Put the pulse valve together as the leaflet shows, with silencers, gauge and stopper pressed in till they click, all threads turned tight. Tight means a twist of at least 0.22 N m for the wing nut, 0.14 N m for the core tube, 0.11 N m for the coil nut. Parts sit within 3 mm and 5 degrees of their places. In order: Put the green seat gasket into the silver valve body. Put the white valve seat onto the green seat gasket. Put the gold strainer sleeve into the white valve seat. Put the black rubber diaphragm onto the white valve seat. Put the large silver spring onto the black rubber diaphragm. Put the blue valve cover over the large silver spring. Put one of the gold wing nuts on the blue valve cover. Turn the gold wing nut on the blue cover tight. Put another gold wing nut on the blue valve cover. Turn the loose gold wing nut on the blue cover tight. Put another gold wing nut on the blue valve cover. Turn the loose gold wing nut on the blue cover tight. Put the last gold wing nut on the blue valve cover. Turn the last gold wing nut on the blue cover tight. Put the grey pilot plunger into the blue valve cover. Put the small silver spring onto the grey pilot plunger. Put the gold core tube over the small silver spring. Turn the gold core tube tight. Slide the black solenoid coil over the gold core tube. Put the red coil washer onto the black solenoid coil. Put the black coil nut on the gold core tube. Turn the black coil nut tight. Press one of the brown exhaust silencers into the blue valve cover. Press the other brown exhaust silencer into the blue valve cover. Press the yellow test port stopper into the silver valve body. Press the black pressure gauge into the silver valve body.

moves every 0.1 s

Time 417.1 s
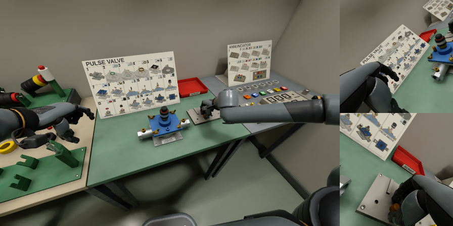C545 R550620374499600500484500599019t517529623i525566624m506564625r487540567e613534292 L428576315502598519491519402046t517496624i527411625m506456575r487460566e389516203 E492545

Rt500503500i500496500m500494500
Rt500503500i500496500m500494499
Rt500504500i500496500
Rt500504500i500496500m500498500
Rt500499500
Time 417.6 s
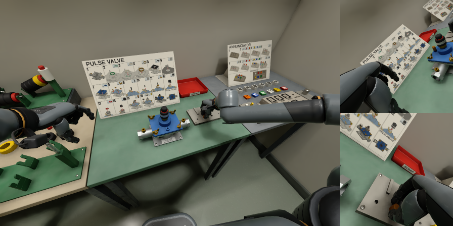C545 R550620374499600500484500599010t517532624i525560625m506559625r487540567e613534292 L428576315502598519491519402046t517496624i527411625m506456575r487460566e389516203 E492545

Rt501510497i500496499m500494498r500501499
Rt502520492i499492496m500489494r500500497
Rt503528488i499488495m500486492
Rt502522491i499491496m500488493r500500497
Rt501520493i499490497r500500497
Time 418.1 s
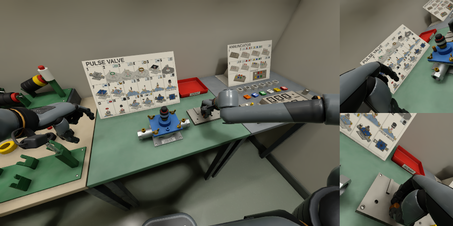C545 R550620374499600500484500599006t518536622i525558624m506558624r487540563e613534292 L428576315502598519491519402046t517496624i527411625m506456575r487460566e388516203 E492545

Rm500487494r500500497
Rr500500497
Rt501518494i499491497m500488495r500500497
R500498500t501517494i499492497m500489495
R500495500t501515495i500493497m500490495r500501497e499495500
